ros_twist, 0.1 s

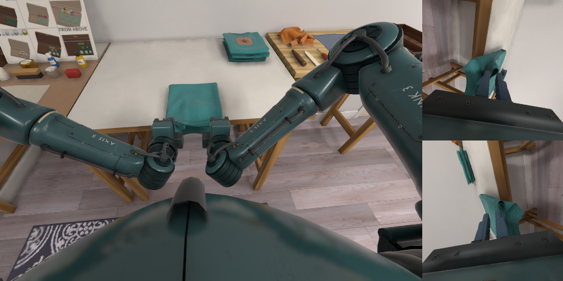R 478 -62 823, 94 -5 -32, -32 3 -95, 13. L 487 78 824, 95 -5 -32, 32 -2 95, 13. Base. Head -6 52. Camera 104 -7 1212, 62 -6 -78, -10 -100 0

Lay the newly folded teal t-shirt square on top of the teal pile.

right_twist: {linear: {x: -0.036, y: 0.006, z: 0.012}, angular: {x: 0.00, y: 0.00, z: 0.00}}
right_gripper: {position: 0.013}
left_twist: {linear: {x: -0.043, y: -0.002, z: 0.013}, angular: {x: 0.00, y: 0.00, z: 0.00}}
left_gripper: {position: 0.013}
cmd_vel: {linear: {x: 0.000, y: 0.000}, angular: {z: 0.00}}
head: {pan: 0.00, tilt: 0.00}
